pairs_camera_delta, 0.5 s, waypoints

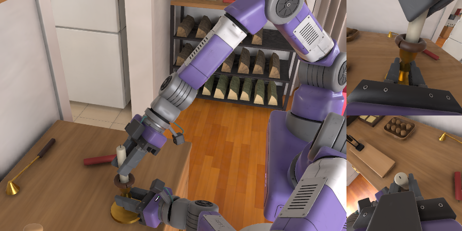R -124 121 814, -61 79 7, -53 -47 71, 24. L -127 209 879, -86 -11 49, 48 -50 72, 26. Camera 726, 2 -82 -57

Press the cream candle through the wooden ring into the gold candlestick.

R: position x=+2 y=+2 z=-2 rotation rx=+2.0 ry=-0.8 rz=+1.2 grip=-24 | L: position x=+0 y=+0 z=+0 rotation rx=-0.1 ry=+0.1 rz=-0.1 grip=-26
